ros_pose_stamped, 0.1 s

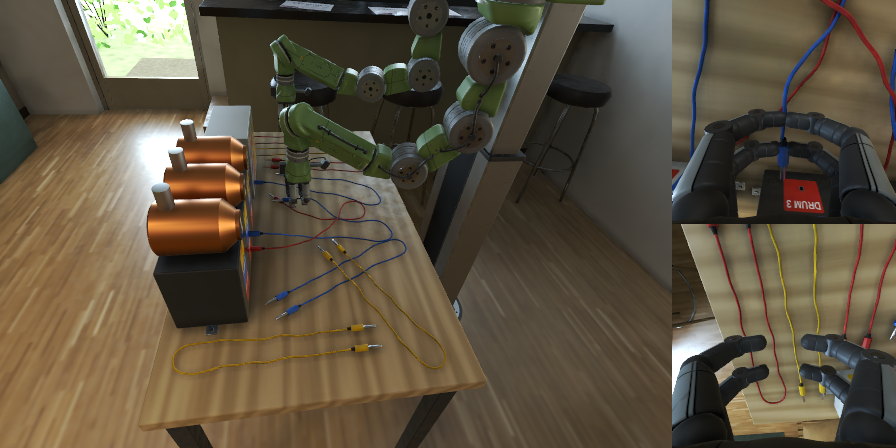R 500 -306 97, -1 0 -100, 8 100 0, 33, tips 18 -24 131, 18 25 130, -18 24 131, -18 -25 131. L 485 112 46, 3 1 -100, -13 99 1, 0, tips 18 7 129, 18 -4 129, -18 -11 129, -18 11 129. Base. Camera 515 921 672, -14 -74 -66, -99 13 6
right_pose: {position: {x: 0.5001, y: -0.3058, z: 0.0975}, orientation: {x: -0.041, y: -0.999, z: -0.001, w: 0.007}}
right_gripper: {position: 0.0333}
right_thumb: {thumb_x: 0.0185, thumb_y: -0.0244, thumb_z: 0.1306}
right_index: {index_x: 0.0184, index_y: 0.0249, index_z: 0.1305}
right_middle: {middle_x: -0.0184, middle_y: 0.0243, middle_z: 0.1308}
right_ring: {ring_x: -0.0184, ring_y: -0.0249, ring_z: 0.1307}
left_pose: {position: {x: 0.4852, y: 0.1122, z: 0.0465}, orientation: {x: -0.063, y: 0.998, z: 0.005, w: 0.015}}
left_gripper: {position: 0.0000}
left_thumb: {thumb_x: 0.0179, thumb_y: 0.0068, thumb_z: 0.1287}
left_index: {index_x: 0.0184, index_y: -0.0038, index_z: 0.1295}
left_middle: {middle_x: -0.0184, middle_y: -0.0115, middle_z: 0.1285}
left_ring: {ring_x: -0.0184, ring_y: 0.0113, ring_z: 0.1286}
base: {forward: 0.0000, left: 0.0000, turn_left: 0.000}

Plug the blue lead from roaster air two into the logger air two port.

right_pose: {position: {x: 0.5003, y: -0.3061, z: 0.0973}, orientation: {x: -0.041, y: -0.999, z: -0.001, w: 0.007}}
right_gripper: {position: 0.0332}
right_index: {index_x: 0.0184, index_y: 0.0252, index_z: 0.1304}
right_middle: {middle_x: -0.0184, middle_y: 0.0246, middle_z: 0.1308}
right_ring: {ring_x: -0.0184, ring_y: -0.0256, ring_z: 0.1308}
left_pose: {position: {x: 0.4934, y: 0.0619, z: 0.0612}, orientation: {x: -0.042, y: 0.999, z: 0.002, w: 0.012}}
left_thumb: {thumb_x: 0.0182, thumb_y: -0.0120, thumb_z: 0.1128}
left_index: {index_x: 0.0184, index_y: 0.0250, index_z: 0.1027}
left_middle: {middle_x: -0.0184, middle_y: 0.0169, middle_z: 0.1053}
left_ring: {ring_x: -0.0184, ring_y: -0.0171, ring_z: 0.1053}
